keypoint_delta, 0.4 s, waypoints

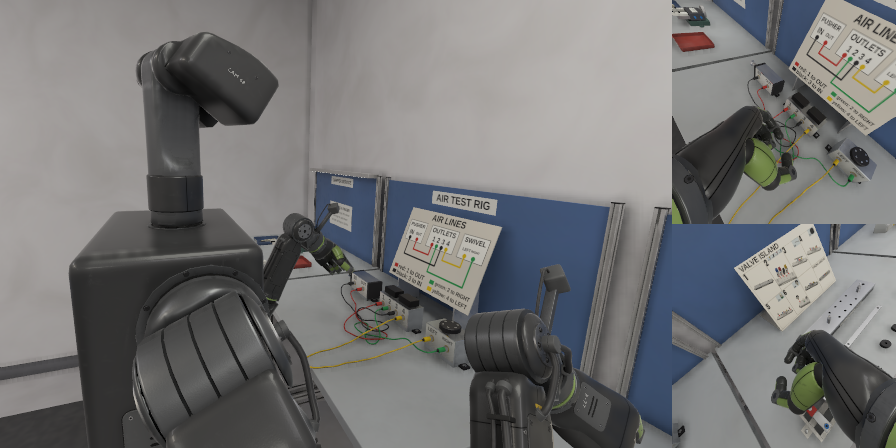R 325 312 396, 29 65 70, 81 21 -54, 12, tips 17 28 107, 17 66 108, 6 43 74, -10 40 66, -22 39 60. L 63 318 946, 72 68 -15, -3 -19 -98, 12, tips 17 -28 107, 17 -66 108, 7 -44 74, -10 -40 66, -22 -39 60. Base. Camera 535, 1 18 98, 100 -4 0

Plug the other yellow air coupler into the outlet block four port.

R501500500496500503503502498t499499500i500500500m500500500r500500500l500500500 L491494501500495486504497494t500501499i500499500m500500500r500500499l500500499 B500500500
